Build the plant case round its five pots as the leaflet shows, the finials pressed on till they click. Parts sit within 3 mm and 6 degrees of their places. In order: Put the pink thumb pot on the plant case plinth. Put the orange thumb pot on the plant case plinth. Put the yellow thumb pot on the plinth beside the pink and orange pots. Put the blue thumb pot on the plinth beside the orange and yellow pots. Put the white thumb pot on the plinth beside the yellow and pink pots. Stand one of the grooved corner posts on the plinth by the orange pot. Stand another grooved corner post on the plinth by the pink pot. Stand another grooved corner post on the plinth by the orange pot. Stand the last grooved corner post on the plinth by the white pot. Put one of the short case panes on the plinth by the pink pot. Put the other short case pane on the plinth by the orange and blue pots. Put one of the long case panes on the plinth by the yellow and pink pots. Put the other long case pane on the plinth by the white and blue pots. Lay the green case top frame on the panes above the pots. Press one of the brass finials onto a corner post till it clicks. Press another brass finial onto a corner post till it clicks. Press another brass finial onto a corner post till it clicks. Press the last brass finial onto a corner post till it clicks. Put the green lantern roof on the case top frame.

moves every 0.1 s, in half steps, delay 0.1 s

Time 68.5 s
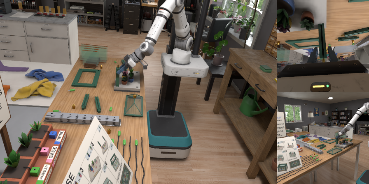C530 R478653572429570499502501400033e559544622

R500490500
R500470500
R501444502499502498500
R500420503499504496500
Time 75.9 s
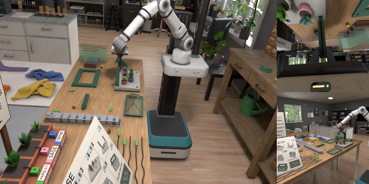C530 R478647629499561579400500499021e538554626

R500510500
R500510500
R500510500
R500510500
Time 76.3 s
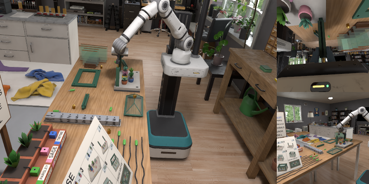C530 R478648629499561579400500499021e537555626

R500510500
R500510500
R500510500
R500510500
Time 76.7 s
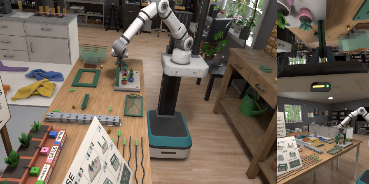C530 R478651629499561579400500499021e537556625

R500510500
hold
hold
R500500500
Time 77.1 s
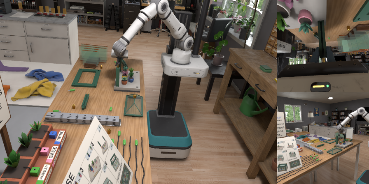C530 R478652629499561580400500499021e536557625

hold
hold
hold
R500500500500500500511
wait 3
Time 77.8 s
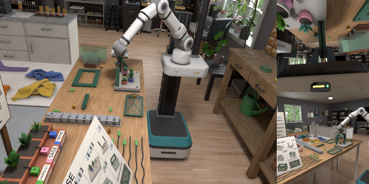C530 R478652629499561580400500499028e536557625

R500492500
R500474500
R500450503
R502426509
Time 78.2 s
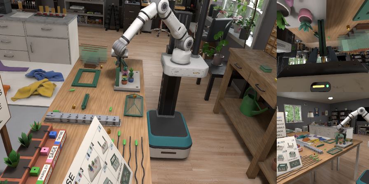C530 R478651629499561580400500499032e537556625

R505420516497498500504
R507430525497496500500
R508448534497494500500
R508464537498494501500
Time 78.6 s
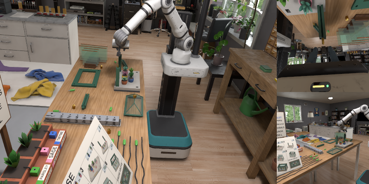C530 R479635632498562578400500497036e544547631

R514474548497494500500
R518478569497492500500
R521490587494488499500
R523516586494486499500
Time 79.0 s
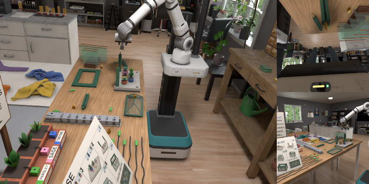C530 R481629641494563577400500493036e551540640

R519548571494486499500
R512580552494486499500
R509604541494486499500
R509614536493486498500
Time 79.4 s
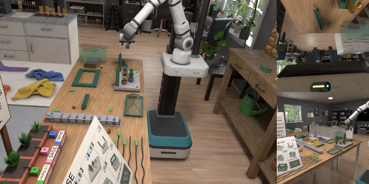C530 R485638659486567573402500482036e554536647

R507612530493486498500
R507600525494490499500
R505586516496492498500
R503566508
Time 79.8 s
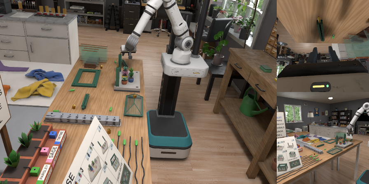C530 R487659665481570569404500473036e544542645

R502546503
R500522500
hold
hold
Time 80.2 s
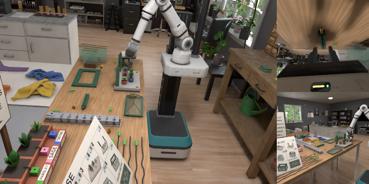C530 R487671667480571568404501471036e537547643

hold
hold
R500518500
R500536500
